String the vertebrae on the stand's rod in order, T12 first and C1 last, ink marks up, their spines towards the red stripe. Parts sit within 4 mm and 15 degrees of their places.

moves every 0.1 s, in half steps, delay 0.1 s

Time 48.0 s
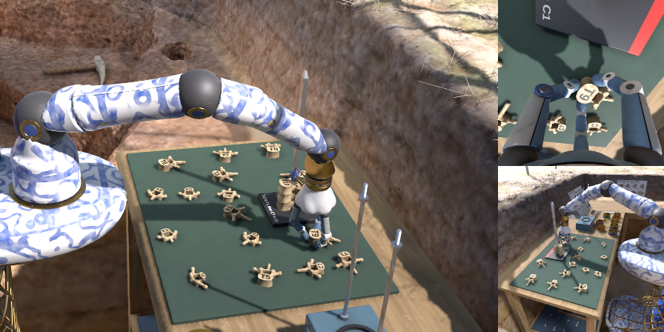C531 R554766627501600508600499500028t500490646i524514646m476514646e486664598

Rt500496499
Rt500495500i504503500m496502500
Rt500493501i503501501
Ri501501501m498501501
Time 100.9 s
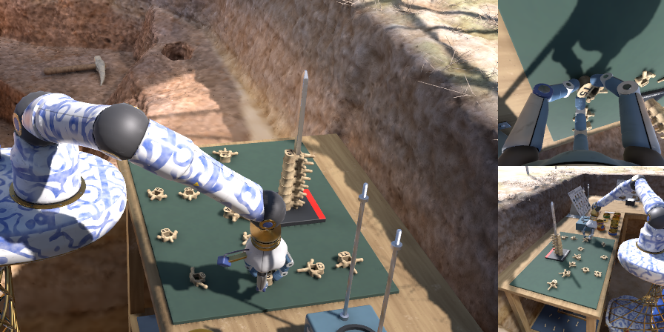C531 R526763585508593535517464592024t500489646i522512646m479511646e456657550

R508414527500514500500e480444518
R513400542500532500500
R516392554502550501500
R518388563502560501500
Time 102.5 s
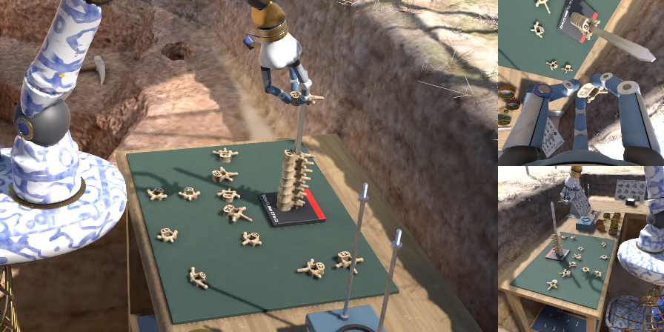C531 R536675639534594510590465524024t500489646i522512646m479512646e440611604

R506446562
R508470556
R509492552
R508504542
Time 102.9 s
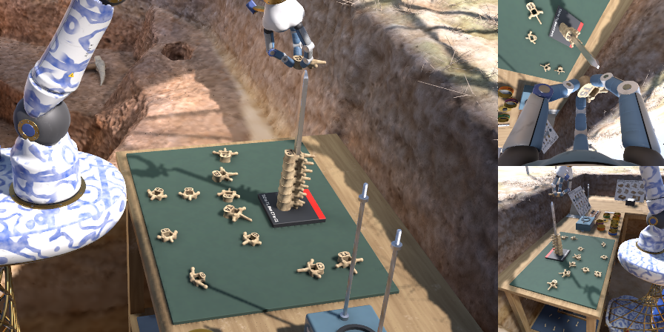C531 R537665651533594510590465525024t500489646i522512646m479512646e444613607

R505506528
R503504514
R501502506
hold
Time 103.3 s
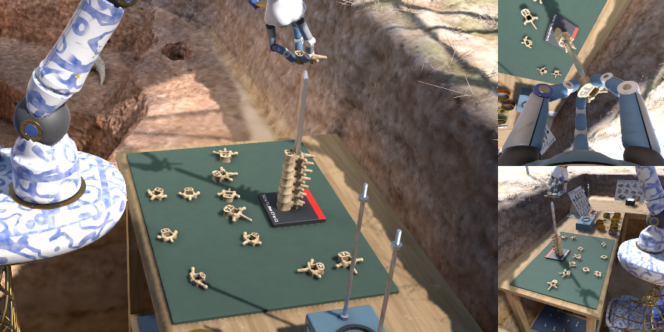C531 R538666658533594511590465525024t500489646i522512646m479512646e447615610

hold
R498512499499500502500
R498526499497500505500
R499534497
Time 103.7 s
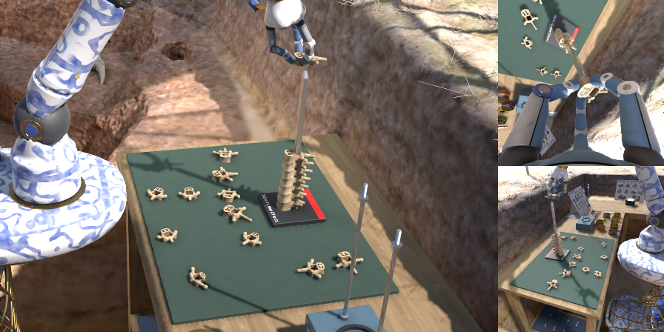C531 R538668658533594510591466525024t500489646i522512646m479512646e448615610

R501536498
R498538499
R498542499
R500558500
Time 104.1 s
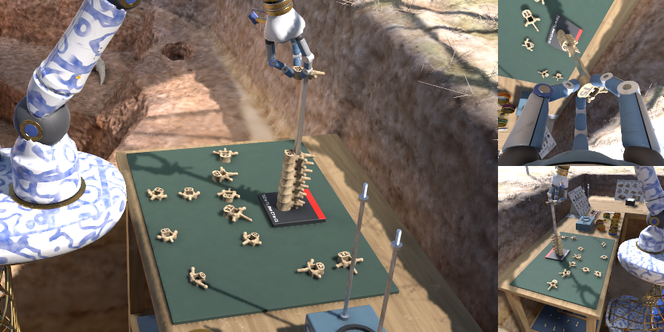C531 R538678658531595509591467525024t500489646i522512646m479512646e449615609

R500574500e516508491
R500588500
R500596500
R499598502
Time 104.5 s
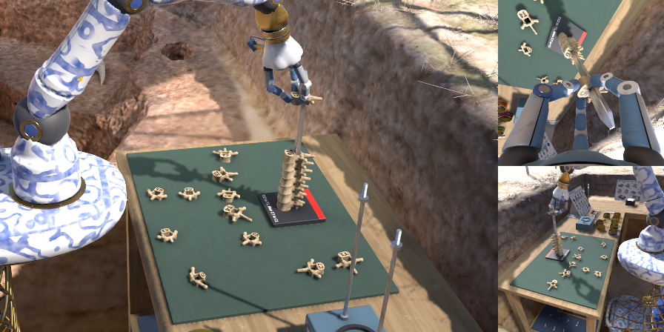C531 R538694658531595509591467525024t500489646i522512646m479512646e451617608

R500594500
R498584499
R498574499
R498562499
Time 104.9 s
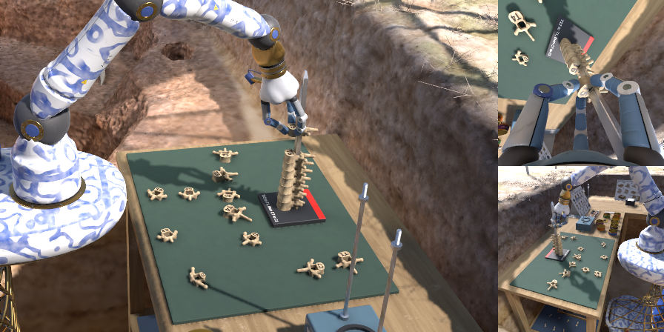C531 R538714658531595509591468525024t500489645i522512646m479512646e457620609

R500548500
R500534500
R500522500
R497510501
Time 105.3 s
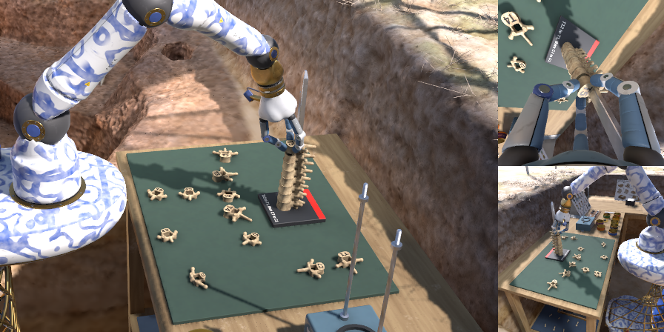C531 R538724658531595509591467525024t500489645i522512646m479512646e461624611

Ri483494493m516494493
R500500500
hold
Rt500496499i504502500m496502500
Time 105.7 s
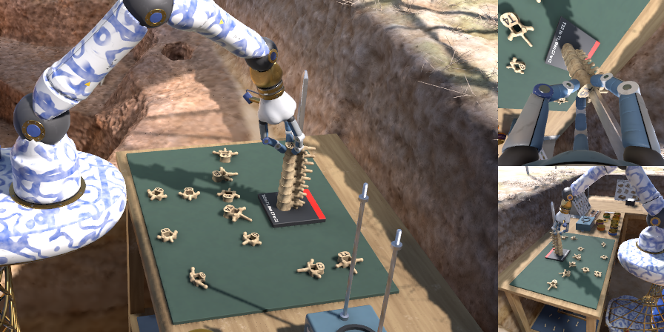C531 R538724658531595509591467525024t500489645i522513646m479512646e461624611

Ri503502499m497502499
Rt500496499i503501499m497502499
Rt500496499i504502499m497502499
Rt500493501i506503501m495503501
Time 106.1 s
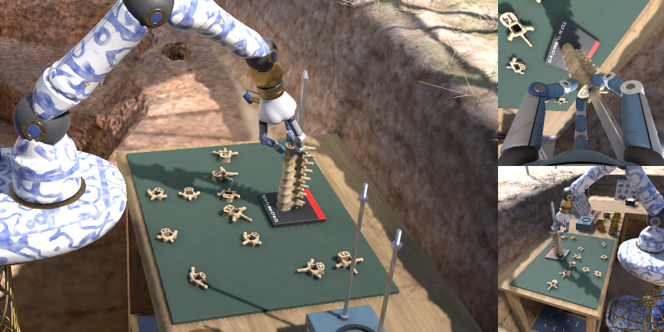C531 R538724658531595509591467525031t500485644i525514645m476514646e461624611

Rt500492502i506504501m494504501
Rt500491502i505503501m494504501
Rm495503500
Rm497502500
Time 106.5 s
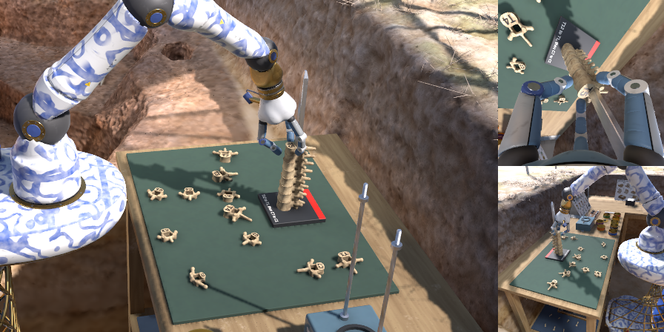C531 R538724658531595509591467525049t500475646i531518646m469518646e461624611

Ri501501500
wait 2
R484494494
R465490491e476480489
R448486487500504500500
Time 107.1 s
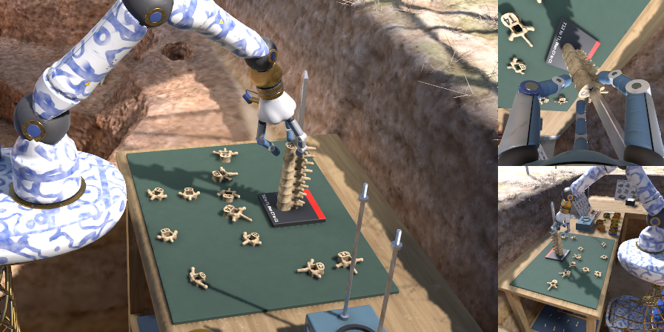C531 R536724657531595509591467525051t500474646i532519646m468519646e458622610

R440488486500510500500
R438504487500518500500
R445522489500526500500
R452538492500534500500
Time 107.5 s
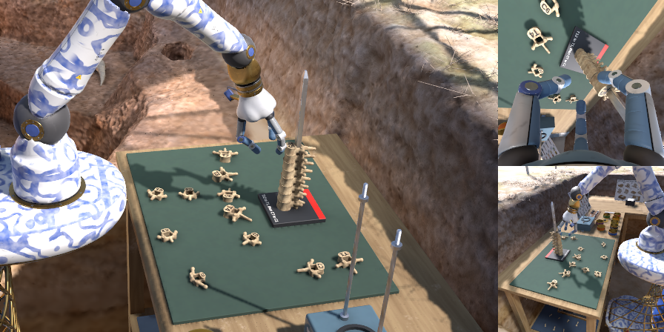C531 R523723655533594506593467516051t500474646i532519646m468519646e449615612

R455550496500538500500
R453556498500540500500
R452560496500544500500
R452568496500546500500
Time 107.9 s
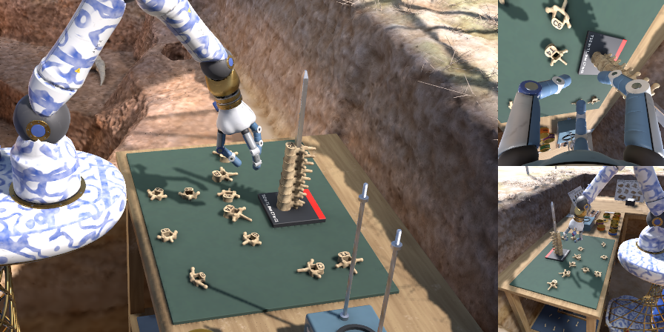C531 R512735653533594497594467488051t500474646i532519646m468519646e448616623

R456576497500546500500
R468570498500534500500
R481558499498520499500
R491542499
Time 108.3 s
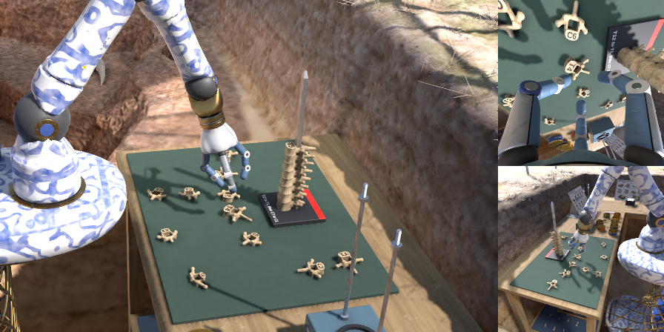C531 R504749652530595488587468464051t500474646i532519646m468519646e451620633

R497528501500502500500
R500512500
R501504498
R500500500
